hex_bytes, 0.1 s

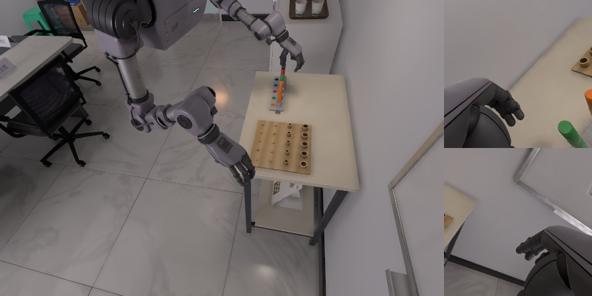R -23 608 424, 0 100 0, 88 0 -48, 96, tips 15 -12 123, 26 105 124, 5 106 125, -16 106 122, -40 102 103. L 268 681 1045, -1 100 0, -88 0 47, 48, tips 15 -15 123, 23 -77 125, 5 -78 126, -11 -40 66, -27 -37 59. Base. Camera 849, -8 77 63, 100 10 0

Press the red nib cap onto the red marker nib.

8008008008008008000008008008008008008008008008008008008008008008008097E77C37F17FD8188D8800800800800800800800800800800800800800800800800800800
